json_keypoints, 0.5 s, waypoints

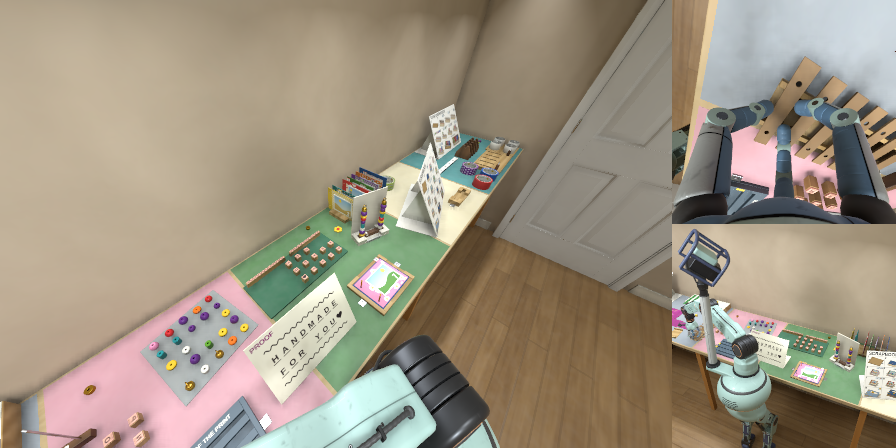R 211 637 26, 0 1 -100, 100 0 0, 29, tips 0 -22 147, 19 11 147, -19 11 146. Base. Camera 28 149 741, 51 -54 -67, -73 -69 0
{"arm": {"points": [210.3, 636.8, 145.9, 186.5, 637.4, 25.8, 235.0, 637.6, 26.0], "thumb": [0.0, -22.4, 146.5], "index": [19.5, 11.4, 146.6], "middle": [-19.0, 10.9, 146.4]}, "base": [0.0, 0.0, 0.000]}

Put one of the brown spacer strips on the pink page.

{"arm": {"points": [210.5, 636.8, 137.1, 187.3, 637.6, 17.0, 234.8, 637.7, 17.2], "index": [16.2, 8.6, 147.1], "middle": [-20.0, 11.1, 147.0]}}
